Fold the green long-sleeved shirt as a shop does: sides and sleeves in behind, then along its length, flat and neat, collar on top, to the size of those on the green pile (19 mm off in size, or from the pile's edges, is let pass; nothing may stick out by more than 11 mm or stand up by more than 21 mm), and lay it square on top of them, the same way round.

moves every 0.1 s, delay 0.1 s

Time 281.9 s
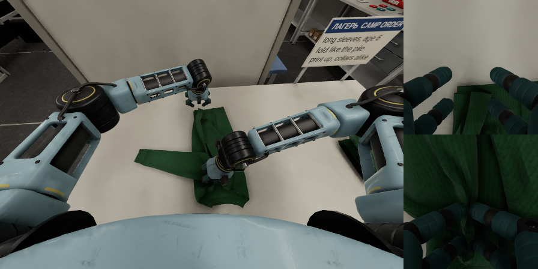C558 R509627283479598498597521511000t519490629i519506628m481507628r481491629e594554296 L495616370495591541599500511036t519526631i519474631m481474631r481526631e434560303 E500557

hold
hold
hold
L502504498
L504509498
L506514498
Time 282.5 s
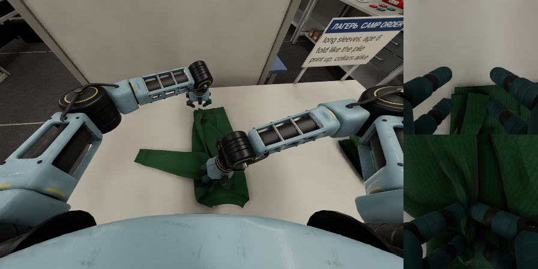C558 R509627283479598498597521511000t519490629i519506628m481507628r481491629e594554296 L496618370495591542599501511036t519526631i519474631m481474631r481526631e436561303 E500557

L506516498
L504515498
L502513498
L500510499
L500507499
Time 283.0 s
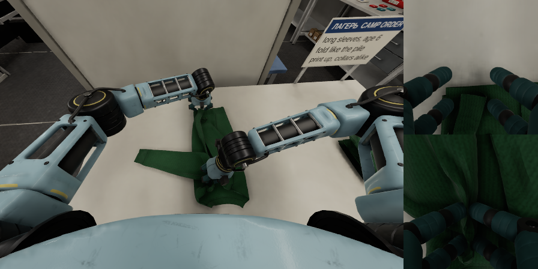C558 R509627283479598498597521511000t519490629i519506628m481507628r481491629e594554296 L497623370495591542599501511036t519526631i519474631m481474631r481526631e438563303 E500557

hold
Lt500499500i500502500m500501500
L501500499t500496499i500507499m500506499r500494499
L502500499t500496500i500504500m500504500r500496500
L503500499t500494498i500509497m500509498r500491498
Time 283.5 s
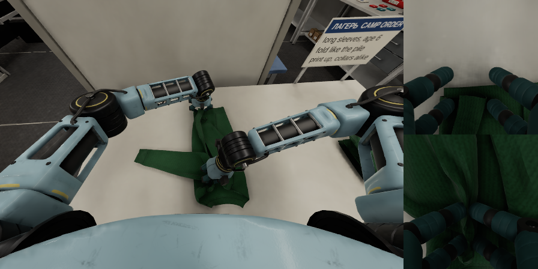C558 R509627283479598498597521511000t519490629i519506628m481507628r481491629e594554296 L498625370495591542599501511031t519524631i519477631m481476631r481524630e438564303 E500557

Lt500497500i500502500m500503500r500497500
L503499499t500496499i500507498m500506499r500495499
Lt500492498i500513496m500513496r500488496
L503499499t500500501i500500501m500500501r500500501
L503499500t500494499i500508498m500509498r500491498
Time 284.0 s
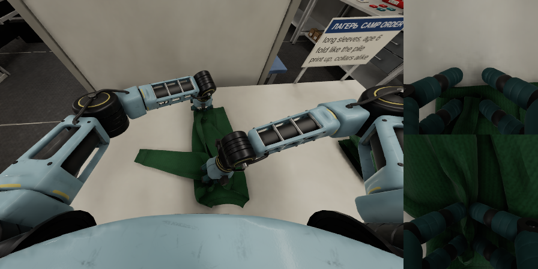C558 R509627283479598498597521511000t519490629i519506628m481507628r481491629e594554296 L499625370495591542599501511013t519516629i519487628m481487629r481514629e439564303 E500557

Lt500500502i500497503m500497503r500502503
L502499500t500497499i500504499m500504499r500496499
L502499499t500490496i500515494m500515494r500486494
L503499499t500497501i500502501m500502501r500498501
L503499499
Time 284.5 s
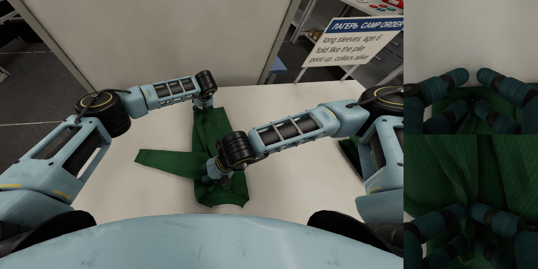C558 R509627283479598498597521511000t519490629i519506628m481507628r481491629e594554296 L500625370495591542599501511000t519509628i519495627m481492628r481509628e441564303 E500557

Lt500502503m500494503r500506503
L502499499t500499499i500502500m500503499r500497499
Lt500493497i500510496m500511496r500490496
Lt500498499i500501499m500503499r500498499
Lt500496499i500505498m500506498r500494498
